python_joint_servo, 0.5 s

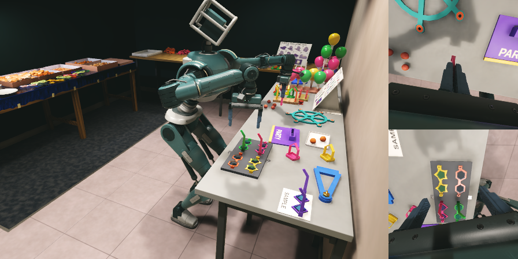R joints 112 82 -93 116 -79 105 110, 356 -386 921, 0 0 -100, -97 -24 0, 100. L joints 85 57 -74 113 92 -103 57, 418 249 870, 0 1 -100, 2 -100 -1, 5. Torso joints 249. Base. Camera 594 -1356 1349, -39 82 -42, 90 43 1
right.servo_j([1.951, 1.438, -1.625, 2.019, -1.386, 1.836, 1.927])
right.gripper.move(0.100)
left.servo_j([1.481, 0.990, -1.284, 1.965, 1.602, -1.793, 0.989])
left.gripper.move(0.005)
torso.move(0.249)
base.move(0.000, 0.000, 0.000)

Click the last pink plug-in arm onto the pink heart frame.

right.servo_j([1.955, 1.437, -1.622, 2.017, -1.382, 1.842, 1.928])
left.servo_j([1.519, 0.636, -1.339, 1.913, 1.601, -1.777, 1.284])
left.gripper.move(0.000)
torso.move(0.246)
